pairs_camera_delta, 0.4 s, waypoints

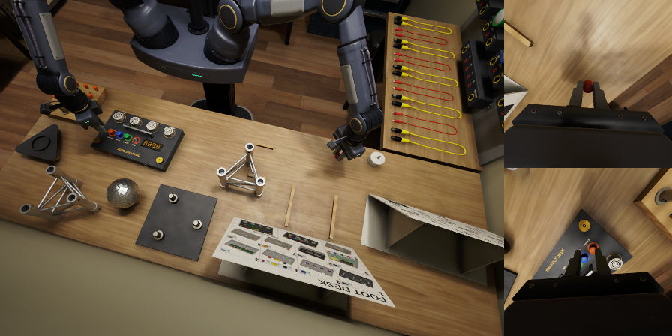R -548 -148 870, -3 40 92, -46 -82 34, 26. L 324 -48 893, -2 40 92, -37 -85 37, 18. Base. Camera 858, 3 -40 -92

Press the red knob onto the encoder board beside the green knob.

R: position x=-104 y=+22 z=+14 rotation rx=+0.2 ry=+0.0 rz=+0.0 | L: position x=-110 y=-24 z=-33 rotation rx=+0.6 ry=-0.5 rz=-0.6 grip=-18 | base forward=+0 left=+0 turn_left=+0.0
